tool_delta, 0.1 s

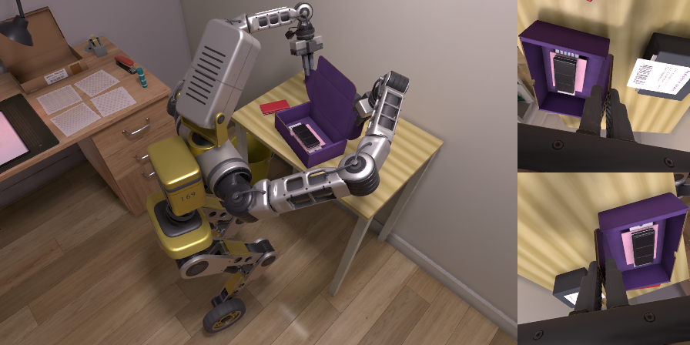R 321 746 821, -17 93 34, -91 -1 -42, 7. L 181 746 1100, 16 93 -34, 89 1 46, 7. Base. Camera 940, -1 77 63, 100 1 0

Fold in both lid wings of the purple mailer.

R498505501505501512502 L501495501495500487501 B500500500
